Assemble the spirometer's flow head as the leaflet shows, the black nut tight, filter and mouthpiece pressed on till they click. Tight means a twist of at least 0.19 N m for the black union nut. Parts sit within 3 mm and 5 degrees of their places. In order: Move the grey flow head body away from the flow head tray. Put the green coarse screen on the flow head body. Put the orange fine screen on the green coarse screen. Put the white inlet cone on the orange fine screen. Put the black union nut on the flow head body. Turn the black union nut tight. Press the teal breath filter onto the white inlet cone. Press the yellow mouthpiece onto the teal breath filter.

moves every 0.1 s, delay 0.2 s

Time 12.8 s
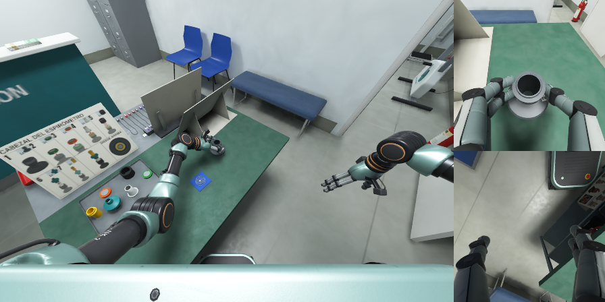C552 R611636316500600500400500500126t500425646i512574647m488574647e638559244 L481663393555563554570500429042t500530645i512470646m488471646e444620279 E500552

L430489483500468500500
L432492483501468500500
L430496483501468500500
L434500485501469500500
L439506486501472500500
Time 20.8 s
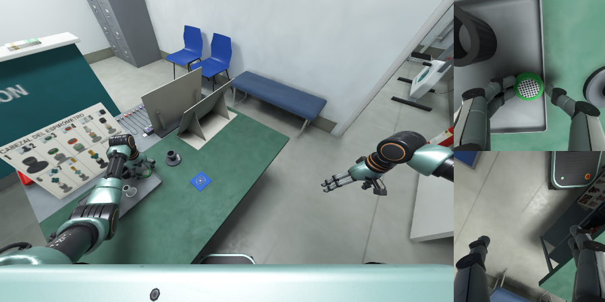C552 R611636316500600500400500500126t500425646i512574647m488574647e639557244 L394678357499600501576500565046t500534645i512471646m488470646e410614279 E500552

L507491502502505502500
hold
hold
L499499499
hold
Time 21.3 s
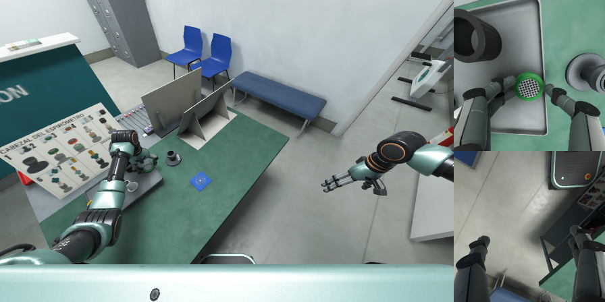C552 R611636316500600500400500500126t500425646i512574647m488574647e639557244 L399670360495600508583500556046t500534645i512471646m488471646e412616276 E500552

hold
hold
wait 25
Lt500487498
hold
hold
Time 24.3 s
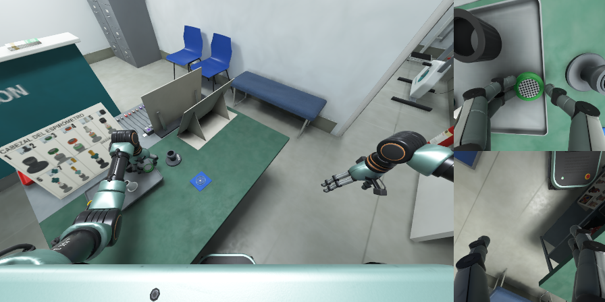C552 R611636316500600500400500500126t500425646i512574647m488574647e639557244 L399670360495600508583500556046t500534645i512471646m488471646e412616276 E500552

Lt500487497
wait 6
L496504497499498499500
L493509496498496498500
L491511496497494498500
L490511496497494497500
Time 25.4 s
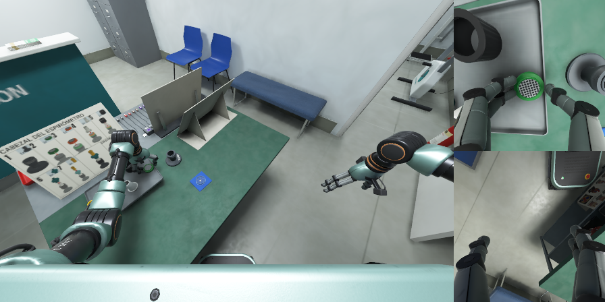C552 R611636316500600500400500500126t500425646i512574647m488574647e639557244 L398672359495600506582500557046t500534645i512471646m488471646e411616277 E500552

L491512495497494497500
L492512495497495498500
L495510497498497499500
L496509498499498499500
L499508498
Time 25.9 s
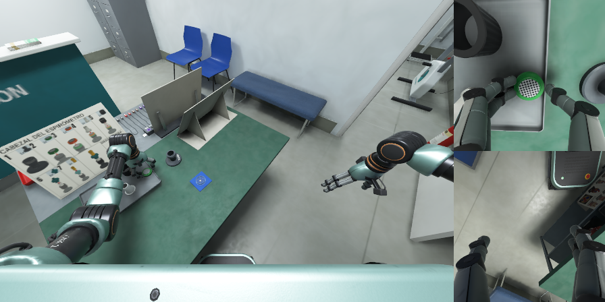C552 R611636316500600500400500500126t500425646i512574647m488574647e639557244 L394678357499600501576500565046t500534645i512471646m488471646e410614279 E500552

L499506498
L500503499
hold
hold
hold
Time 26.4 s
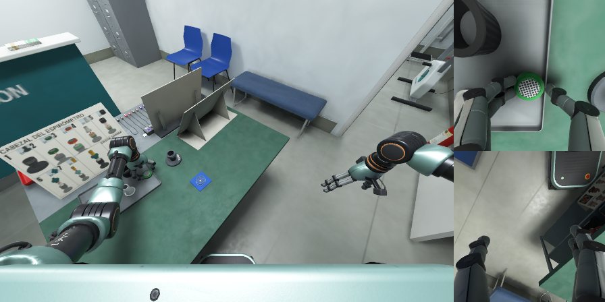C552 R611636316500600500400500500126t500425646i512574647m488574647e639557244 L393682357500600500575500566046t500534645i512471646m488471646e410613280 E500552

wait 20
Li500511498
hold
hold
hold
hold
hold
hold
hold
hold
hold
Lt500489498i500509498m500509499
L500501499t500495499i500504499m500504499
L499500499t500501500i500499500m500499500
Lt500502500i500498500m500498500
L499499499t500503500i500497500m500497500
L500497499t500504500i500496500m500496500
L500489499t500506500i500491500m500492500
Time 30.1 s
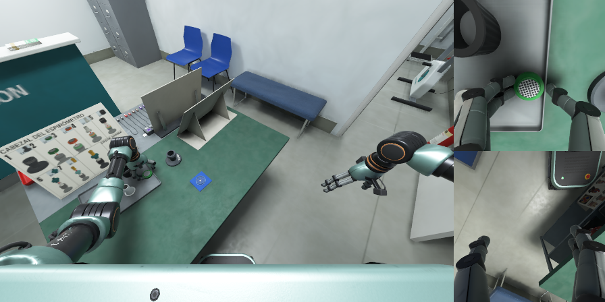C552 R611636316500600500400500500126t500425646i512574647m488574647e639557244 L393682357500600500575500566050t500536645i512469646m488469646e410613280 E500552

L500479499501502500500t500503500i500493500
L499470498501512500500
L499467498500524500500
L499471499500538500500
L500480499500547499500
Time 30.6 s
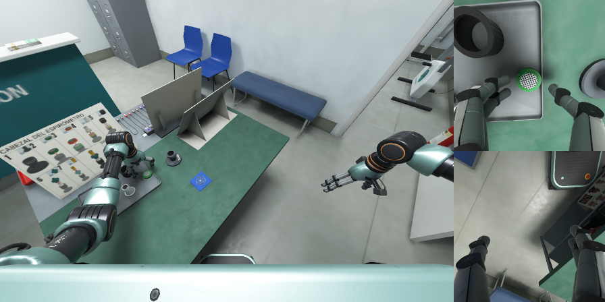C552 R611636316500600500400500500126t500425646i512574647m488574647e639557244 L393673357500600501582500557062t500540645i512461646m488461646e409614279 E500552

L500486499499552499500
L500487499499550500500
L500487499500547500500
L500490498500539500500
L499500499500528500500
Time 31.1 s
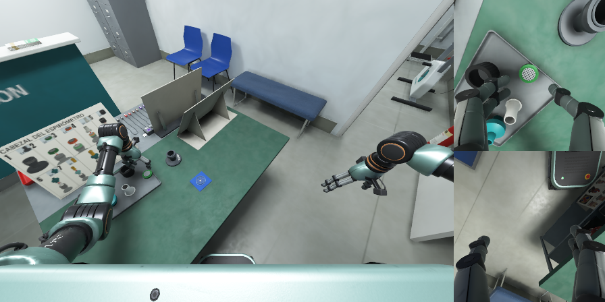C552 R611636316500600500400500500126t500425646i512574647m488574647e639557244 L393664357500600500597500477062t500540645i512461646m488461646e406612279 E500552

L499508499500515500500
L500509499500506500500
hold
hold
hold
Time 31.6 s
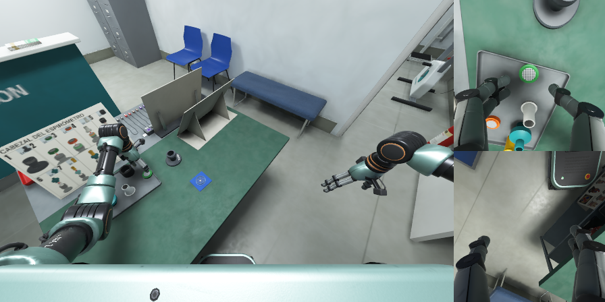C552 R611636316500600500400500500126t500425646i512574647m488574647e639557244 L393665357500600500583500445062t500540645i512461646m488461646e407612279 E500552

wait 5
L499506499
L499515499
L499523499
L499527499
L499527499501500500500
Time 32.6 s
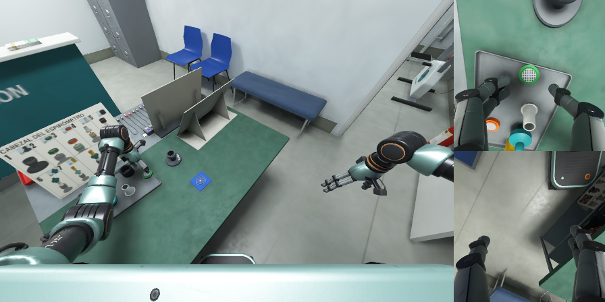C552 R611636316500600500400500500126t500425646i512574647m488574647e639557244 L393668357500600500584500445062t500540645i512461646m488461646e407613279 E500552

L500523499
L500517499
L500512499
hold
L500501499
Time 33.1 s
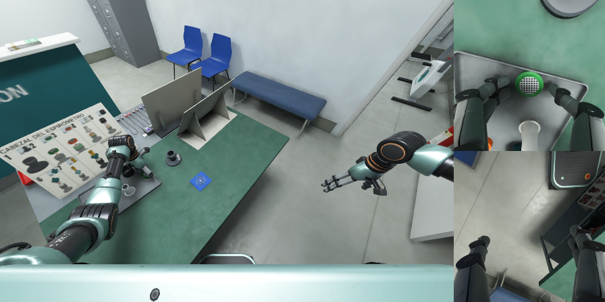C552 R611636316500600500400500500126t500425646i512574647m488574647e639557244 L393681357500600500584500445062t500540645i512461646m488461646e410614280 E500552

hold
hold
Lt500496500i500504500m500504500
Lt500488500i500512500m500512500
Lt500488500i500512500
Lt500496500i500502500m500503500
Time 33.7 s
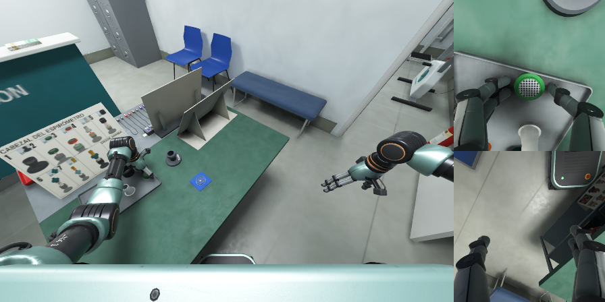C552 R611636316500600500400500500126t500425646i512574647m488574647e639557244 L393682357500600500584500445059t500538645i512463646m488462646e410614280 E500552

Lt500496499i500502499m500502499
Lt500491498i500506499m500506499
L499498499t500487497i500511498m500510498
L499491499
L501482500500498500500t500487497i500511498m500511498
L509473506502491499500m500510498
L519469512505482497500
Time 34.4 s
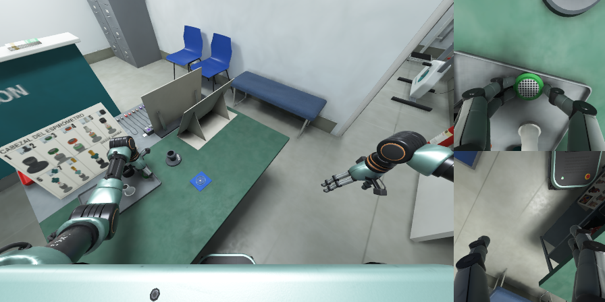C552 R611636316500600500400500500126t500425646i512574647m488574647e639557244 L393681357500600500584500445043t500530645i512470646m488470646e410614279 E500552

L531469519508471497500
L540473522507463497500
L541477522502465499500
L538479519495472500500
L528483514492481500500
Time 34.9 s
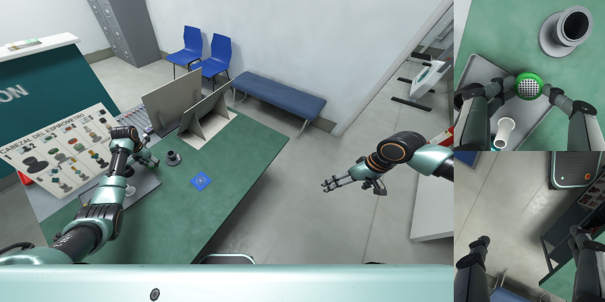C552 R611636316500600500400500500126t500425646i512574647m488574647e639557244 L407666366502599510599500487043t500530645i512470646m488470646e417615282 E500552

L517489508493489499500
L508494504496495499500
L502497500
L500499498500500500500
hold
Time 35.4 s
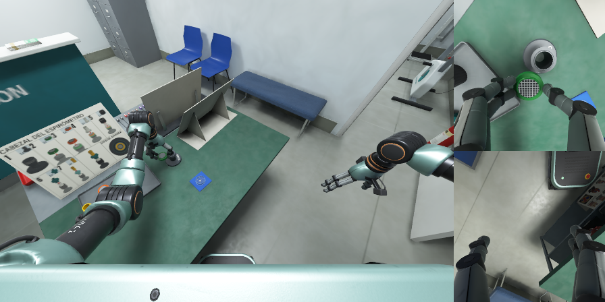C552 R611636316500600500400500500126t500425646i512574647m488574647e638557244 L417660371500600501599500512043t500530645i512470646m488470646e424610291 E500552

hold
hold
hold
hold
hold
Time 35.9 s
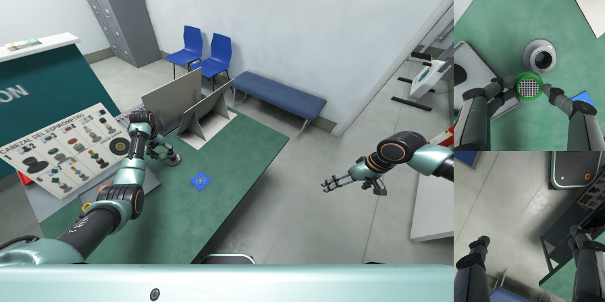C552 R611636316500600500400500500126t500425646i512574647m488574647e639557244 L418660371500600500599500512043t500530645i512470646m488470646e425610292 E500552

L503501507
L507503516
L511504525
L512507526
L508510517
L503513506
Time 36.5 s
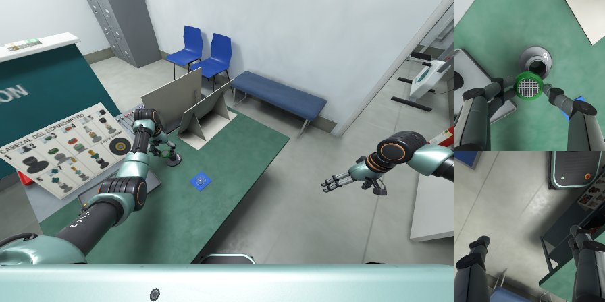C552 R611636316500600500400500500126t500425646i512574647m488574647e639557244 L420661377500600500599500512043t500530645i512470646m488470646e428604298 E500552

L499511499
L499507498
L499503498
L499501499
hold
